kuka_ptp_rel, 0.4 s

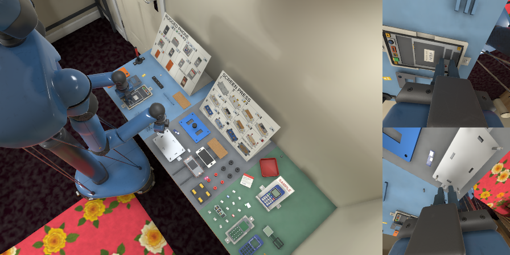R joints 11 -12 126 0 -112 35, 367 -265 92, -1 0 -100, -71 -70 1, 13. L joints -35 -12 112 -1 -99 -55, 336 55 22, 0 0 -100, -100 -1 0, 13. Torso joints 748. Base. Camera 147 -804 1407, 25 32 -92, 79 -61 0

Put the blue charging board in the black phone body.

L: PTP_REL {A1 0.10, A2 0.04, A3 1.84, A4 0.00, A5 -1.88, A6 -0.13}
